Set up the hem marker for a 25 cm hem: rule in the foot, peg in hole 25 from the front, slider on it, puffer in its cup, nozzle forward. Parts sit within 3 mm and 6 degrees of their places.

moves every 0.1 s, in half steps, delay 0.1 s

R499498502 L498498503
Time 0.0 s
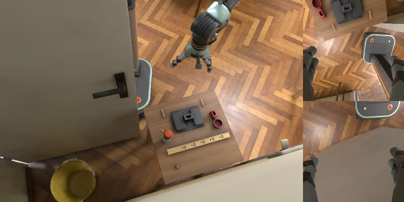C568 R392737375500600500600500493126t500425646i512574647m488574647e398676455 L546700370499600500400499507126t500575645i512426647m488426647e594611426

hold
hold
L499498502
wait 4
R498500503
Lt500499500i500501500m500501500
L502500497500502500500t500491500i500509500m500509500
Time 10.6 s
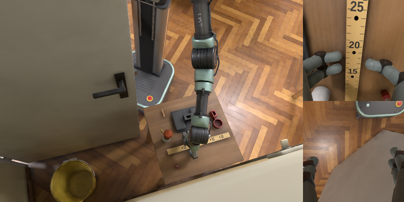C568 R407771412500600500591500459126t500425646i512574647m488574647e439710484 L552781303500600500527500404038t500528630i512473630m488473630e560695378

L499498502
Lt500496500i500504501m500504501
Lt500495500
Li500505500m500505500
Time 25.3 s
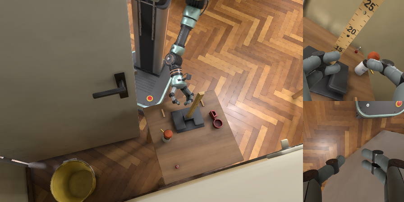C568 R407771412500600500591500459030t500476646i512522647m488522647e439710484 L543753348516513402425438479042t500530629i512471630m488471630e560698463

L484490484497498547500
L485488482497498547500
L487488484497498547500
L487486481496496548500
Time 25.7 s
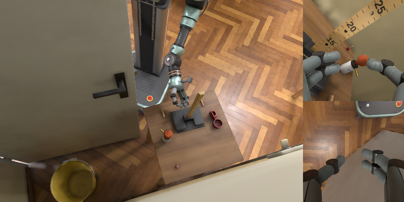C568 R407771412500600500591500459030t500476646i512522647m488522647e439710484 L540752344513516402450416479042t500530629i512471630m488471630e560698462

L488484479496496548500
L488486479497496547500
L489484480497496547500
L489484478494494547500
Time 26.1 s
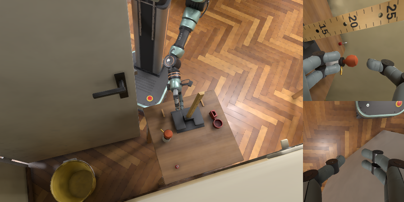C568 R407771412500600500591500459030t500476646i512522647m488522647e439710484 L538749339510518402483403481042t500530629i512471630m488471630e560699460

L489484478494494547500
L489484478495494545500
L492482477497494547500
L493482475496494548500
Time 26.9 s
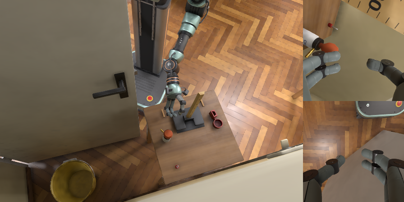C568 R407771412500600500591500459030t500476646i512522647m488522647e439710484 L534742329508516402550414490042t500530629i512471630m488471630e560703453

L496484475496492548500
L495484472497492547500
L497486473497492547500
L498488479495492538500
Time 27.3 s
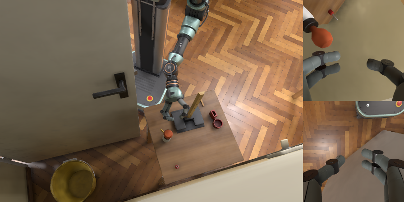C568 R407771412500600500591500459030t500476646i512522647m488522647e439710484 L533739323508516402576435496042t500530629i512471630m488471630e559704449

L498492489497496522500
hold
hold
hold
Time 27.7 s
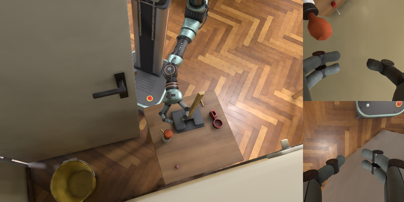C568 R407771412500600500591500459030t500476646i512522647m488522647e439710484 L532739322508515402582443498042t500530629i512471630m488471630e559705448

hold
L500494490499496519500
L499490480498492538500
L500490473497490547500
L500492473495488545500
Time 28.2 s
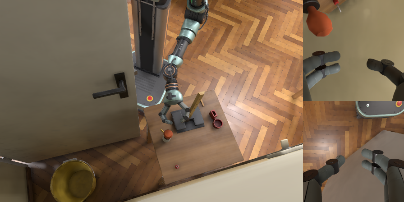C568 R407771412500600500591500459030t500476646i512522647m488522647e439710484 L532738319509516402591458502042t500530629i512471630m488471630e559706445

L501492471495488545500
L501492474497488547500
L504492473496488548500
L504494473497488547500
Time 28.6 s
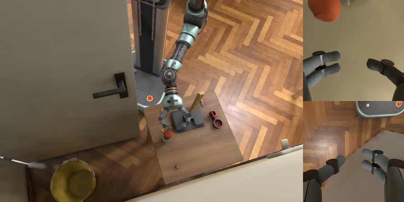C568 R407771412500600500591500459030t500476646i512522647m488522647e439710484 L532736314512516402599486510042t500530629i512471630m488471630e558707441

L502496472497488547500
L502498472497486547500
L504500473498486545500
L505500472497486547500
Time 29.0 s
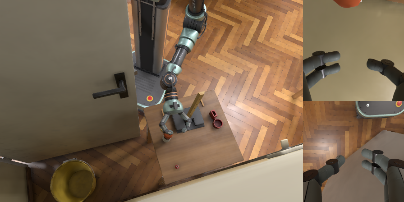C568 R407771412500600500591500459030t500476646i512522647m488522647e439710484 L533736307516519403595524520042t500530629i512471630m488471630e556709433

L507502473496484544500
L507504473498482545500
L506504475498484545500
L506506475498482545500
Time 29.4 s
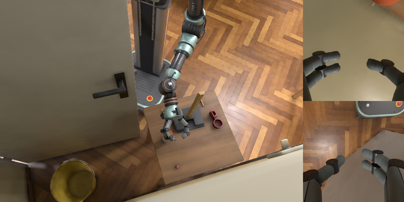C568 R407771412500600500591500459030t500476646i512522647m488522647e439710484 L534737301520522404582550528042t500530629i512471630m488471630e555710429

L504506476497482542500
L506508475498480545500
L506510477499480543500
L506512477499480543500
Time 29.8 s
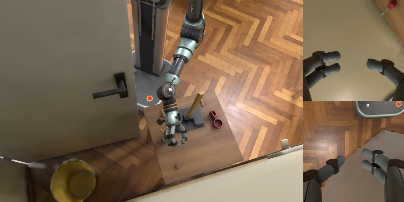C568 R407771412500600500591500459030t500476646i512522647m488522647e439710484 L536739296524527407557573537042t500530629i512471630m488471630e553710422

L505512479497480542500
L507514480498478540500
L504516481498476540500
L504516481500476542500
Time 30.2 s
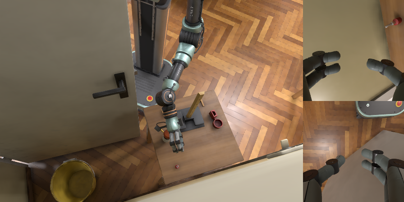C568 R407771412500600500591500459030t500476646i512522647m488522647e439710484 L537743290529535411522588542042t500530629i512471630m488471630e550710414

L503518482500476542500
L504518483501474540500
L503520485500472539500
L500520486500472539500
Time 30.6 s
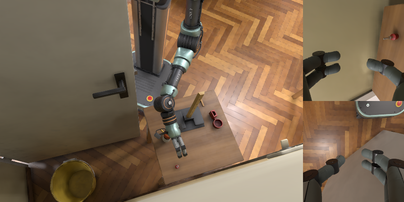C568 R407771412500600500591500459030t500476646i512522647m488522647e439710484 L538747287533545417488589543042t500530629i512471630m488471630e548709407

L498522489500472539500
L497520490502470538500
L496522492502470538500
L495520494501470537500
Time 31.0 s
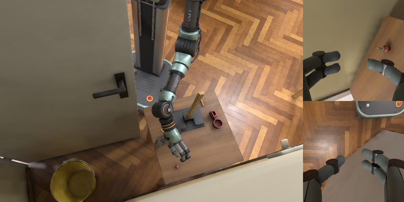C568 R407771412500600500591500459030t500476646i512522647m488522647e439710484 L537752284536554424459583539042t500530629i512471630m488471630e546708402

L495522497500468534500
L493520495503466534500
L490520498503466534500
L488520499501466533500
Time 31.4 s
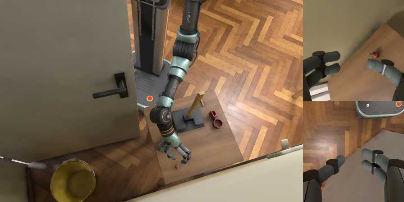C568 R407771412500600500591500459030t500476646i512522647m488522647e439710485 L536757283538564433431568526042t500530629i512471630m488471630e542706396

L487520501501466533500
L489514502502470528500
L489510502502476521500
L493506503502484514500
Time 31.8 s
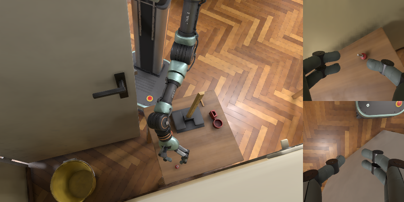C568 R407771412500600500591500459030t500476646i512522647m488522647e439710485 L534761283537573443414550508042t500530629i512471630m488471630e539704390

L496500502
hold
L500498503500500500500
hold
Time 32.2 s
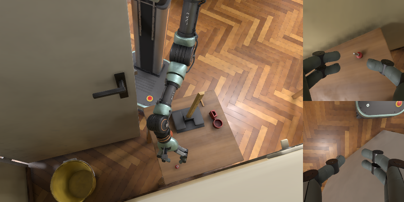C568 R407771412500600500591500459030t500476646i512522647m488522647e439710485 L533763283536576446410544502042t500530629i512471630m488471630e539703388

hold
hold
hold
R500496503
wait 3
L505508496t500489500i500508500m500508500
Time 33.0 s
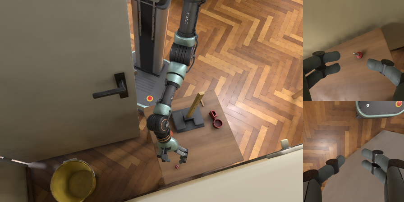C568 R407770412500600500591500459030t500476646i512522647m488522647e439710485 L533763283536576446410544502042t500530629i512471630m488471630e538703388

L509522491t500487500i500512500m500512500
L513536482i500511500m500512500
L516544477t500501499i500500499m500500499
L515540479t500504500i500502500m500502500
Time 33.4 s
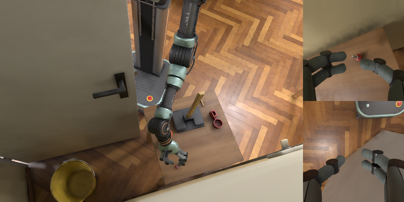C568 R407770412500600500591500459030t500476646i512522647m488522647e439710485 L535770280536576446410544502021t500519629i512481630m488481630e537700383

L511532484t500501500i500503500m500503500
L507522490t500497500
L506514495t500499500i500501500m500501500
L503506500t500495498i500503499m500503499
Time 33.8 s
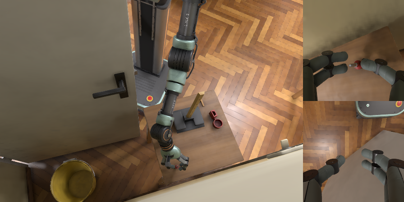C568 R407770412500600500591500459030t500476646i512522647m488522647e439710485 L537775277536576446410544502019t500520629i512483630m488483630e536697378

Lt500497500i500501500m500501500
Lt500498499i500502499m500502499
Lt500500501i500499501m500500501
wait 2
Lt500495500i500505500m500505500
Lt500495500
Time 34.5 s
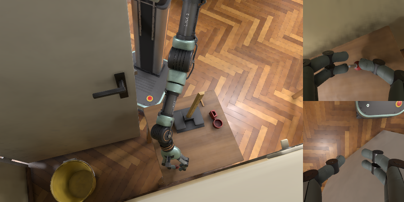C568 R407770412500600500591500459030t500476646i512522647m488522647e439710485 L537776277536576446410544502016t500517629i512484631m488485631e535697377

Lt500495500i500505500m500505500
Lt500497500i500505500m500505500
Lt500497500i500505500m500505500
Lt500497500i500505500m500505500
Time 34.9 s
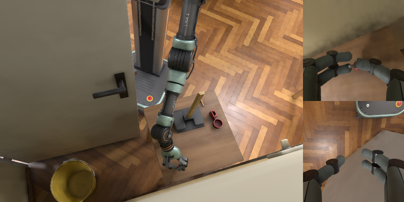C568 R407770412500600500591500459030t500476646i512522647m488522647e439710485 L537776277536576446410544502003t500511629i512491631m488492631e535697377

Lt500496500i500505500m500504500
Lt500496500m500500499
Lt500498500i500501500m500501499
Lt500500499i500501499m500503498
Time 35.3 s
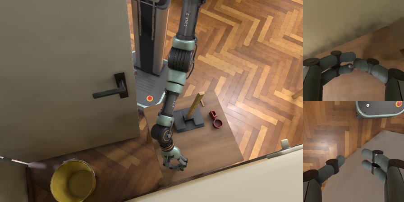C568 R407770412500600500591500459030t500476646i512522647m488522647e439710485 L537776277536576446410544502000t500508630i512496631m488492631e535697377

Lt500498498i500502498m500506498
Lt500497497i500503498m500506497
hold
Lt500496498
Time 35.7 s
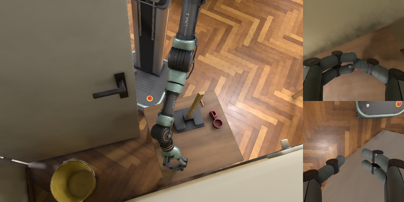C568 R407770412500600500591500459030t500476646i512522647m488522647e439710485 L537776277536576446410544502000t500508628i512497629m488494631e535697377

Li500502499m500505497
hold
hold
R508496496500504490500 L502490501
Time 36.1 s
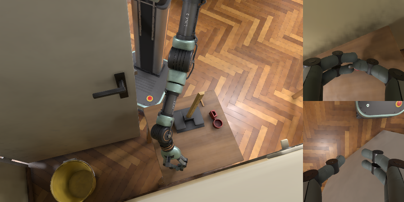C568 R407770412500600500591500459030t500476646i512522647m488522647e439710485 L537776277536576446410544502000t500507628i512498629m488494631e535697377

R518492488502506477500 L499478502
R532486479504510456500 L492460501500502503500
R544478475506514439500 L479448505500506507500
R550468474508518425500 L455438515501518513500
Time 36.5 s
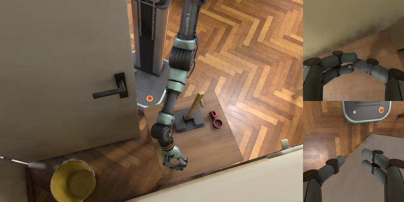C568 R413769409522598501587481454030t500476646i512522647m488522647e433710482 L536770277534577446410543504000t500507629i512498629m488494631e537698379

R552462478509518421500 L432438528503532520500
R552458478508520415500 L423444551508546523500
R555456477507524414500 L424452574511558522500
R555456477507528414500 L433464592511564520500
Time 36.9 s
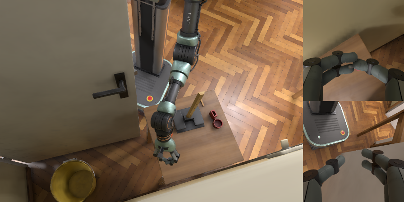C568 R426759403576565499552439440030t500476646i512523647m488522647e416709474 L519758286505583444410528533000t500507629i512498629m488494631e545705393

R555456477504530415500 L442474603510566517500
R553456476503532416500 L451484612510566514500
R552458478501532418500 L457490617511566512500
R550460481501534418500 L463494618509564511500
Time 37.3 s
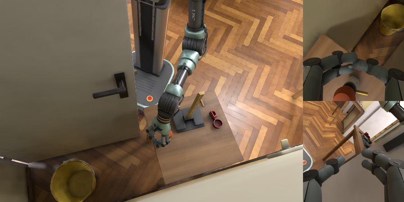C568 R436751398597519484503426433030t500476646i512523647m488523647e415709472 L509754306476585453429518568000t500507629i512498629m488494631e554708404

R549462483500534420500 L468496619509562511500
R546466486499526438500 L473498618509558511500
R546470486498518457500 L475500622510558514500
R537478489498510479500 L478500622510556517500
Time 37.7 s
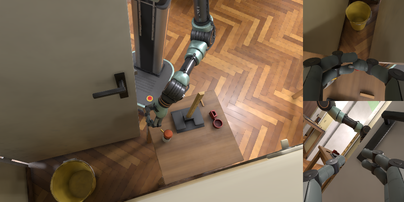C568 R447742394587469463452438438030t500476646i512523647m488522647e425711470 L501753334451584476468508594000t500507629i512498629m488494631e566707418

R526486491 L480498623509554519500
R512494496 L482494619509552521500
L484492621509552526500
L484488621509550533500
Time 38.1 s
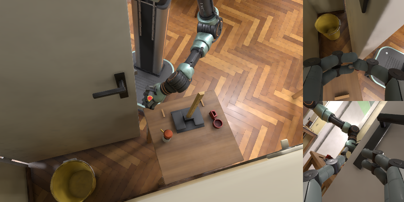C568 R450740392586465462448440439030t500476646i512522647m488522647e428711470 L496752360435576503505500600000t500507628i512498629m488494631e574704427

L482484619508546537500
L477478616508542547500
L471472611506536558500
L461468590503526566500
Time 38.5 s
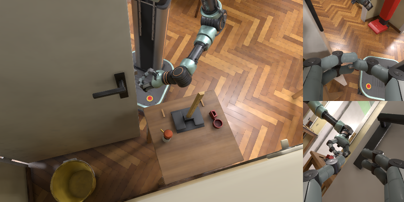C568 R451740392586466462449440439030t500476646i512522647m488522647e428711470 L491747384418551528534503594000t500507628i512498629m488494631e577702436

L451466563499512570500
L437464531497496574500
L427464507497482574500
L414466483499474568500
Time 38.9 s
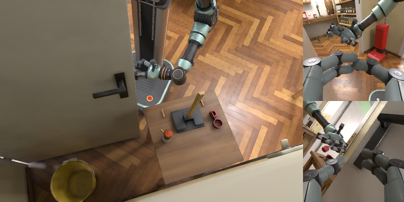C568 R451740392586466462449440439030t500476646i512522647m488522647e428711470 L480740392405511529531519593000t500507628i512498629m488494631e570704442

L411470474500472556500
L424476476500476542500
L450484484500484524500
L476492493502492511500
